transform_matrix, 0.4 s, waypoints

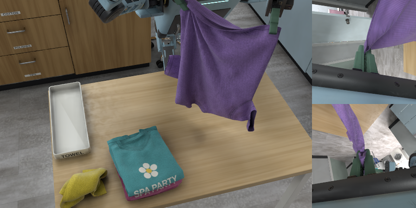R 517 -229 1266, 24 58 -78, -76 61 22, 5. L 683 -23 1256, 79 -38 -48, -39 28 -88, 3. Base. Camera 1364 -532 1828, -64 16 -75, 24 97 1
right matrix: -0.602 -0.763 0.235 0.517 -0.544 0.608 0.578 -0.229 -0.584 0.220 -0.781 1.266; gripper: 0.005
left matrix: -0.471 -0.391 0.791 0.683 -0.879 0.284 -0.383 -0.023 -0.075 -0.875 -0.478 1.256; gripper: 0.003
base: 0.000 0.000 0.000

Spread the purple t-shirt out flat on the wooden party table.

right matrix: -0.633 -0.742 0.220 0.513 -0.523 0.619 0.586 -0.237 -0.571 0.255 -0.780 1.265; gripper: 0.006
left matrix: -0.455 -0.357 0.816 0.687 -0.883 0.302 -0.360 -0.037 -0.117 -0.884 -0.453 1.266; gripper: 0.002
